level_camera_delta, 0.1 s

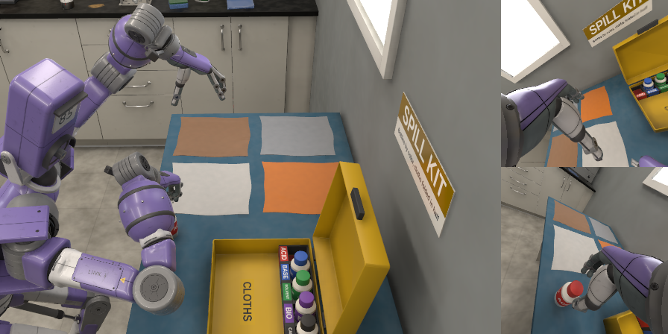R -236 915 997, 0 100 0, 52 0 85, 54, tips 15 12 125, 24 82 125, 6 82 125, -10 41 66. L -131 625 1067, 0 100 0, -96 0 -27, 96, tips 15 12 123, 21 -106 124, 4 -106 125, -13 -107 122. Base. Camera 1838, 0 62 78, 100 0 0

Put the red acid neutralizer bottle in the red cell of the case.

R500525500500500500501t500500500i500500500m500500500r500500500 L500500500
